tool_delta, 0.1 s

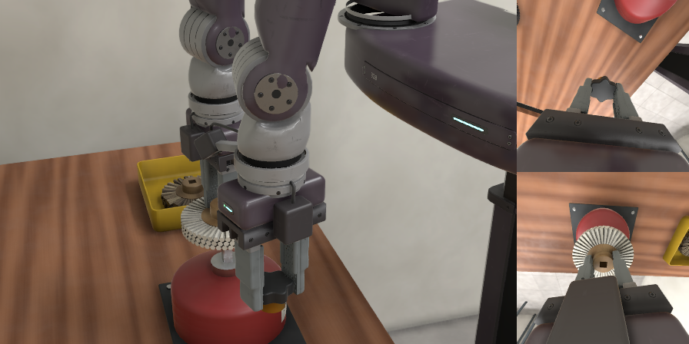R -55 487 844, 0 100 0, -48 0 88, 36. L 5 462 632, -1 100 0, 84 0 54, 40. Base. Camera 674, -1 46 89, 100 2 0

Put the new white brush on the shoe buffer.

R500500505500500499490 L500500500500500500490 B500500500
